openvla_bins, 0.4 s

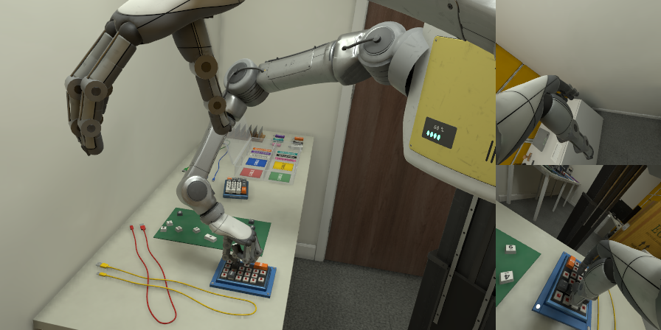R -18 255 1068, 3 92 39, 96 8 -25, 10, tips 17 32 123, 18 70 124, 7 46 76, -11 45 67. L -82 -37 377, -7 92 39, 87 -14 47, 104, tips 9 10 133, 25 -112 135, 6 -113 135, -11 -113 131. Base. Camera 697, 7 -92 -39

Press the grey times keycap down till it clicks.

129 139 132 125 129 125 25 128 128 128 128 128 128 127 128 129 128 128 129 128 128 128 128 128 128 255 128 128 128 128 128 128 128 128 128 128 128 128 128 128 128
